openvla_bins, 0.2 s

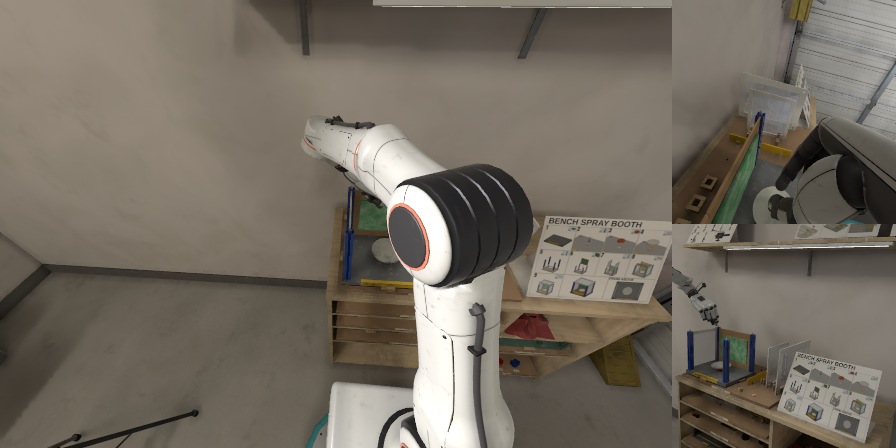R 122 -93 794, 7 42 91, 98 13 -14, 0, tips 22 52 175, 23 81 177, 9 62 103, -14 57 92, -30 56 83. Base. Camera 821, 0 -72 -70

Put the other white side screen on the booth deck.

162 127 134 129 126 129 1 127 120 130 126 136 130 128 128 132 128 128 132 127 127 132 128 128 128
